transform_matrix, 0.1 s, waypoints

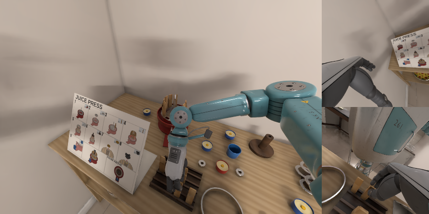R 290 -155 968, -15 -14 -98, -67 75 -1, 13, tips 15 33 125, 21 60 126, 4 61 125. L 430 387 1268, 0 0 -100, -100 0 0, 96, tips 15 12 123, 21 -106 124, 4 -106 125. Base. Head -20 37. Camera 133 -30 1428, 75 -27 -60, -34 -94 0
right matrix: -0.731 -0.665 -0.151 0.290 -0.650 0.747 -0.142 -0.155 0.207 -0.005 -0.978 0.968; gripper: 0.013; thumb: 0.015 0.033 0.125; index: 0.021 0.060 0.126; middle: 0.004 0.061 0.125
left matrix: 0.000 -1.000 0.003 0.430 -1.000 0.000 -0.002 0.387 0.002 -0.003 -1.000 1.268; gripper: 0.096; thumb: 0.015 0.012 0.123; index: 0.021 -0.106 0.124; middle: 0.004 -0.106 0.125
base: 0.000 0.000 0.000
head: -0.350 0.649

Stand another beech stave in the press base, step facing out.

right matrix: -0.732 -0.665 -0.149 0.290 -0.650 0.746 -0.141 -0.154 0.205 -0.006 -0.979 0.958; gripper: 0.000; thumb: 0.015 0.040 0.125; index: 0.021 0.051 0.126; middle: 0.004 0.054 0.125
left matrix: -0.001 -1.000 0.000 0.429 -1.000 0.001 -0.001 0.387 0.001 0.000 -1.000 1.267
head: -0.334 0.654
